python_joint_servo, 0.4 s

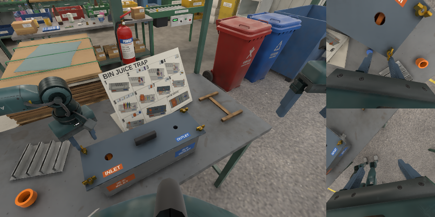R joints 97 72 -77 116 -80 107 46, 379 -328 318, 0 -1 -100, 0 -100 1, 96. L joints 84 64 -97 116 -97 81 103, 394 275 140, -1 0 -100, -76 65 0, 46. Torso joints 493. Base. Camera 111 3 575, 72 2 -69, 3 -100 0
right.servo_j([1.696, 1.254, -1.349, 2.016, -1.390, 1.862, 0.796])
right.gripper.move(0.096)
left.servo_j([1.468, 1.121, -1.685, 2.032, -1.698, 1.408, 1.790])
left.gripper.move(0.046)
torso.move(0.493)
base.move(0.000, 0.000, 0.000)

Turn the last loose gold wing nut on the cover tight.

right.servo_j([1.696, 1.256, -1.348, 2.017, -1.389, 1.861, 0.795])
left.servo_j([1.458, 1.037, -1.672, 2.029, -1.709, 1.420, 1.986])
